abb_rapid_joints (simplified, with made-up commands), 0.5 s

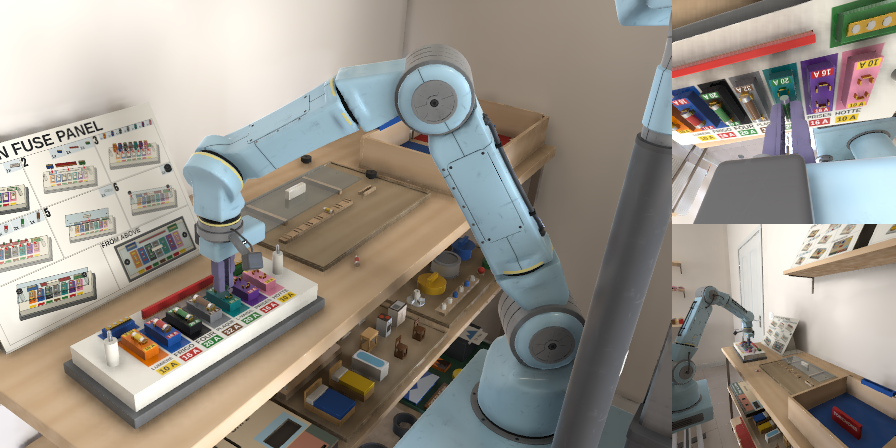R joints -35 25 -6 98 -15 66 13, 491 251 89, 0 0 -100, -6 -100 0, 7. Torso joints 424. Base. Camera -158 892 677, 50 -73 -47, -81 -59 5
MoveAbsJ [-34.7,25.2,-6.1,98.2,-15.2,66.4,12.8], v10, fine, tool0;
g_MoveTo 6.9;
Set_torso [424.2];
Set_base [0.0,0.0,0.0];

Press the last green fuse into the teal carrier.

MoveAbsJ [-34.7,26.0,-6.0,98.7,-14.6,64.9,13.2], v20, fine, tool0;
g_MoveTo 0.0;
Set_base [0.0,0.1,0.0];
